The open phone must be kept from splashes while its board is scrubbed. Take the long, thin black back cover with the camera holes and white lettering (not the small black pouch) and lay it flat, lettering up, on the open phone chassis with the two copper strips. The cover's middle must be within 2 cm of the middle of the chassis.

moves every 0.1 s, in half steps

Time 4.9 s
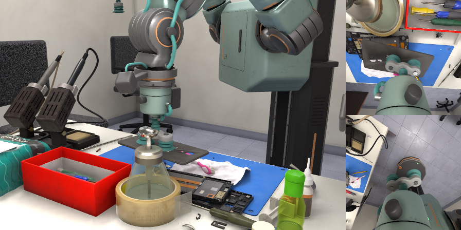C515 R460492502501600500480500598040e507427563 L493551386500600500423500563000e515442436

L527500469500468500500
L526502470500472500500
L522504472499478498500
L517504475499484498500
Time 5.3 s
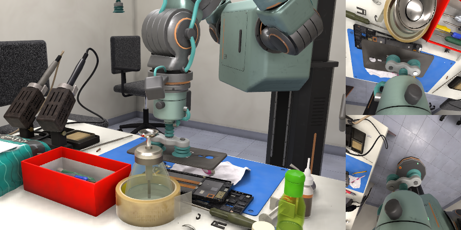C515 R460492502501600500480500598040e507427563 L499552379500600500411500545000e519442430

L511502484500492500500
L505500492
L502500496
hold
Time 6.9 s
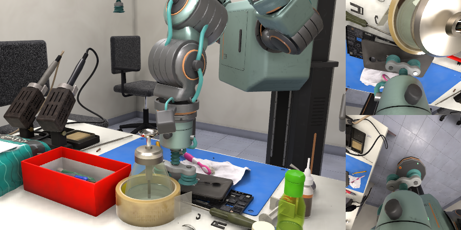C515 R461492503501600500480500598040e507427563 L501562377500600500409500542000e515449424

hold
L500506500500500500530
hold
hold
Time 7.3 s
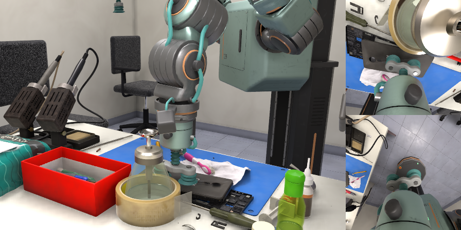C515 R461492503501600500480500598040e507427563 L501563377499600500409500542040e515449425

hold
hold
hold
hold
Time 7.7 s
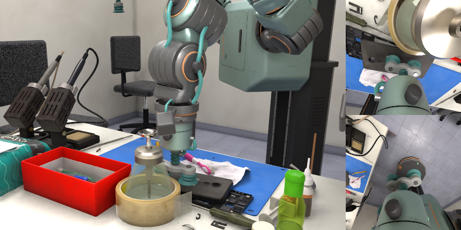C515 R460492502501600500480500598040e507427563 L501563377500600500409500542040e515449424

L500492500
L501482502
L502464503
L503446505
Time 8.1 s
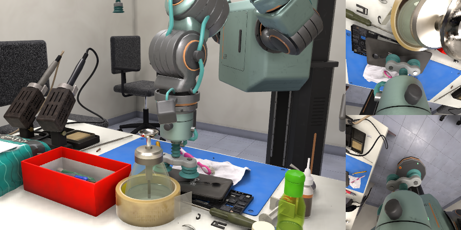C515 R460492502501600500480500598040e507427563 L501558377500600500409500542040e517446426

L507426515
L511416521
L512424523
L512442523
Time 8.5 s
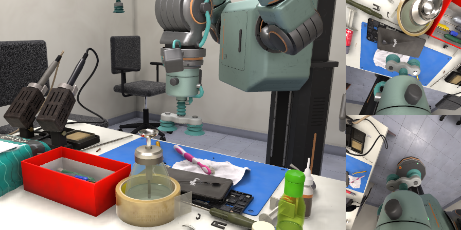C515 R460492503501600500480500598040e507427563 L503541382499600500409500542040e523435435

L508462516
L505478511
L502490506
hold
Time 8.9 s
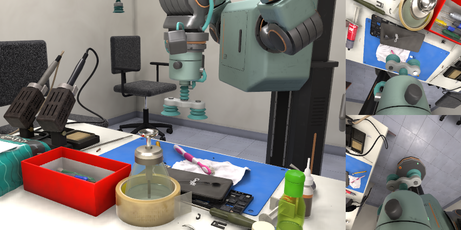C515 R460492502501600500480500598040e507427563 L504537384500600500409500542040e526431439

hold
hold
hold
hold
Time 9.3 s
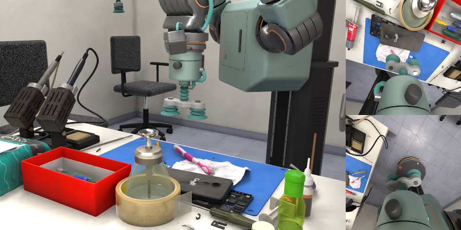C515 R460492502501600500480500598040e507427563 L504537384500600500409500542040e526432439

hold
hold
hold
hold
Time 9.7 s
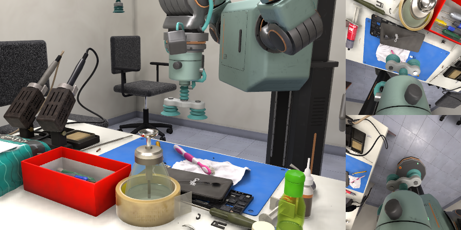C515 R460492502501600500480500598040e507427563 L504537384500600500409500542040e526432439

done
